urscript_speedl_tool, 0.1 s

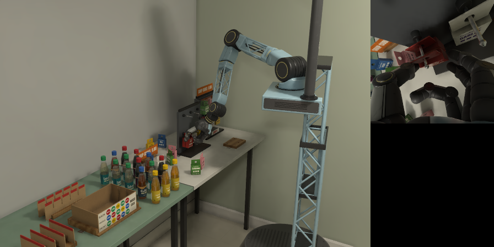R 41 995 2657, -58 80 17, 75 44 49, 61, tips 0 -40 176, 30 43 179, 0 44 178, -30 -25 119. Base. Camera 1901, 0 31 95, 100 0 0

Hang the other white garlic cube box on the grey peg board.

speedl(in_tool([-0.003, -0.006, -0.022, 0.00, 0.00, 0.00]), a=5)
rq_move(152)
set_thumb([0.000, 0.000, 0.000])
set_index([0.000, 0.000, 0.000])
set_middle([0.000, 0.000, 0.000])
set_ring([0.000, 0.000, 0.000])
set_base([0.000, 0.000, 0.00])
